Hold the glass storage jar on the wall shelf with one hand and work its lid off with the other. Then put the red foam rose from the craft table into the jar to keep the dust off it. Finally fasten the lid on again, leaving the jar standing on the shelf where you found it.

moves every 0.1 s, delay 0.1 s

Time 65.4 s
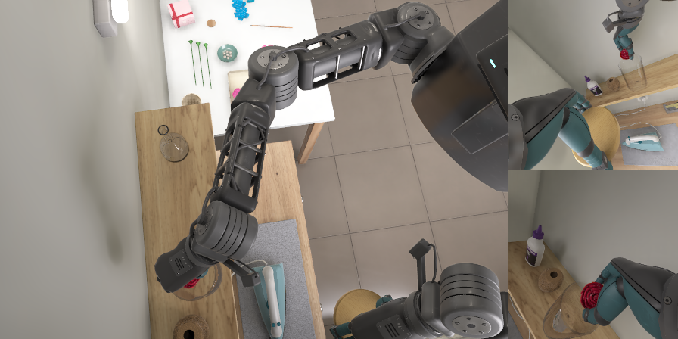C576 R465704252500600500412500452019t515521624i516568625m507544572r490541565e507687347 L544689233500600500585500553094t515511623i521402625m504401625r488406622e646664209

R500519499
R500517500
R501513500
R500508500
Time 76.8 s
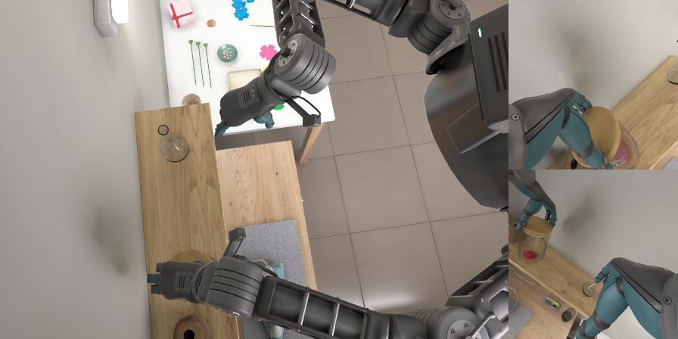C576 R492693323500600500402500481061t515495624i515598626m506544574r490541566e521683410 L466707252502600501600498497096t515513623i521401625m503400625r487405622e575678227

L501496500t500508496i500488497m500486497r500484498
L501489500t499517490i500478489m500480492r500476492
L500479500t498511493i500484491m501485493r500481492
L503471501t499503498i500493495m501494496
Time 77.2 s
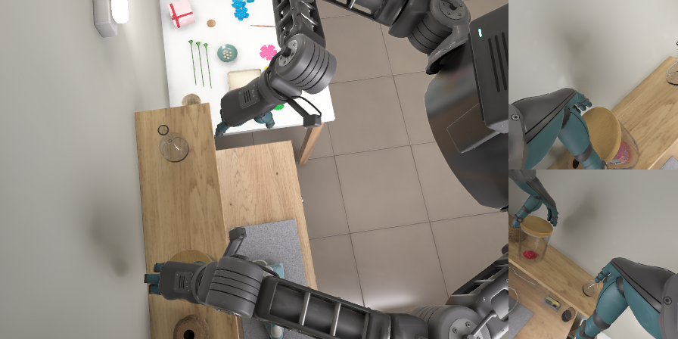C576 R492693323500600500402500481061t515495624i515598626m506544574r490541566e521682410 L466704252502600501600498497096t515525617i521385619m503384620r487386618e575677227

L516470502t500497501
L530473504e520482479
L542481505
L549487507
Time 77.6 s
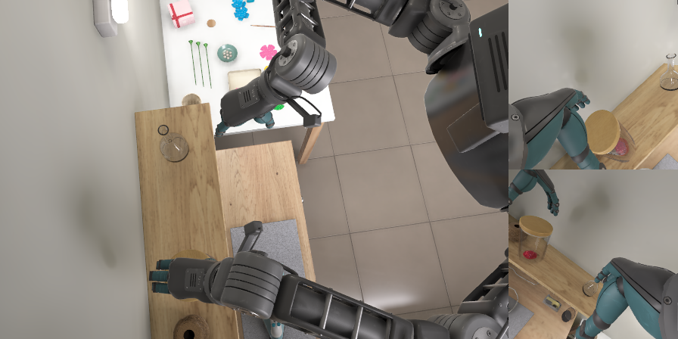C576 R492693323500600500402500481061t515495624i515598626m506544574r490541566e521682410 L475692253502600500600498497096t515524616i521382616m504381618r487381614e579671225

L549491507500500499500
L545491506
L534493505
L522496503
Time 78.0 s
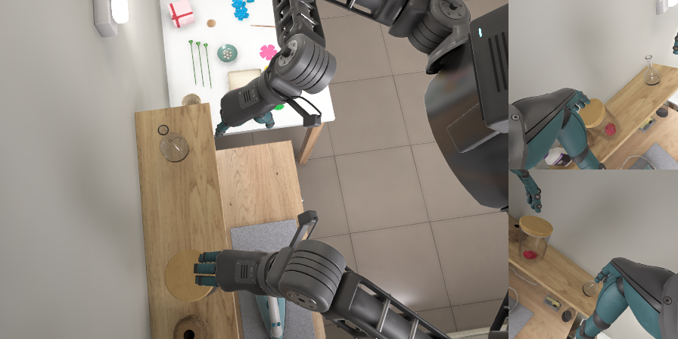C576 R492693323500600500402500481061t515495624i515598626m506544574r490541566e521682410 L494688256502600500600498498096t515524616i521382617m504381618r487381614e592667212

L510499501
hold
hold
hold
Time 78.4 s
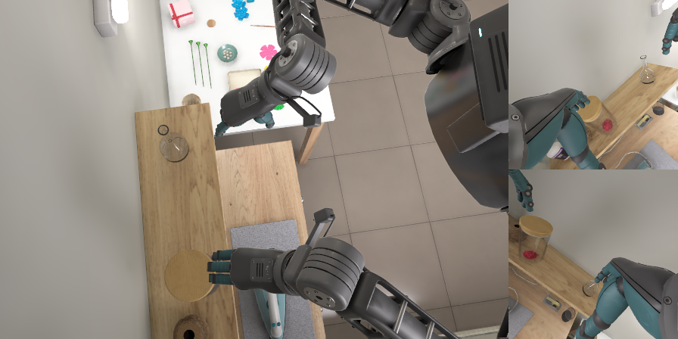C576 R492693323500600500402500481061t515495624i515598626m506544574r490541566e521682410 L498688256502600500600498498096t515524616i521382617m504381618r487381614e595667209

hold
hold
hold
hold
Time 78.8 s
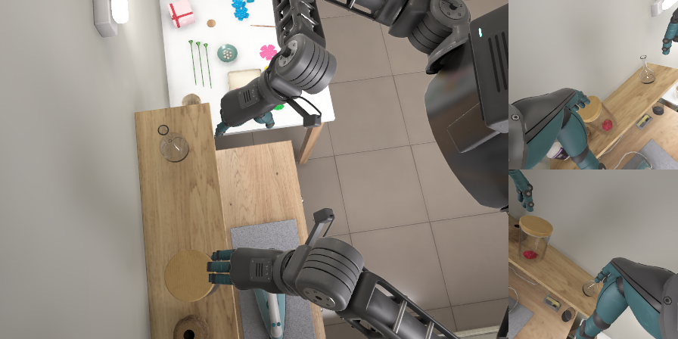C576 R492693323500600500402500481061t515495624i515598626m506544574r490541566e521682410 L498688256503600500600497498096t515524616i521382617m504381618r487381614e595667209

hold
hold
hold
hold
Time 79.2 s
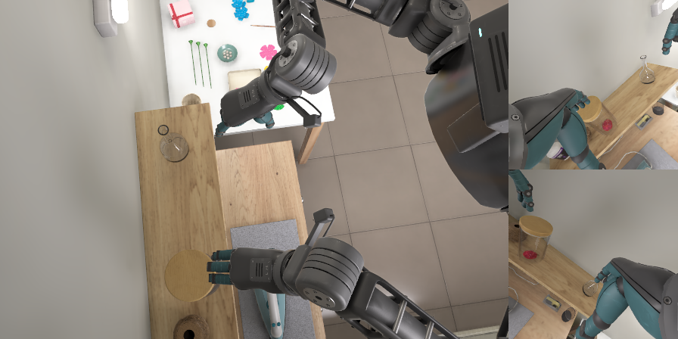C576 R492693323500600500402500481061t515495624i515598626m506544574r490541566e521682410 L498688256503600500600497498096t515524616i521382617m504381618r487381614e595667209

done
